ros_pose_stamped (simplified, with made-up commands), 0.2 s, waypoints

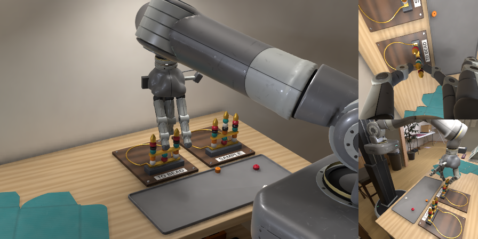R 717 -122 141, 0 0 -100, -91 40 0, 23, tips 0 -24 176, 30 115 165, 0 22 178, -30 120 161. Camera -307 724 782, 68 -60 -42, -65 -76 3
pose: {position: {x: 0.7170, y: -0.1221, z: 0.1413}, orientation: {x: -0.545, y: 0.838, z: -0.002, w: 0.000}}
gripper: {position: 0.0231}
thumb: {thumb_x: 0.0000, thumb_y: -0.0243, thumb_z: 0.1757}
index: {index_x: 0.0303, index_y: 0.1155, index_z: 0.1648}
middle: {middle_x: 0.0000, middle_y: 0.0221, middle_z: 0.1780}
ring: {ring_x: -0.0303, ring_y: 0.1205, ring_z: 0.1608}

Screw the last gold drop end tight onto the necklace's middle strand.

pose: {position: {x: 0.7172, y: -0.1220, z: 0.1413}, orientation: {x: -0.545, y: 0.838, z: -0.002, w: 0.000}}
gripper: {position: 0.0232}
thumb: {thumb_x: 0.0000, thumb_y: -0.0236, thumb_z: 0.1757}
index: {index_x: 0.0303, index_y: 0.1201, index_z: 0.1607}
middle: {middle_x: 0.0000, middle_y: 0.0214, middle_z: 0.1780}
ring: {ring_x: -0.0303, ring_y: 0.1243, ring_z: 0.1572}
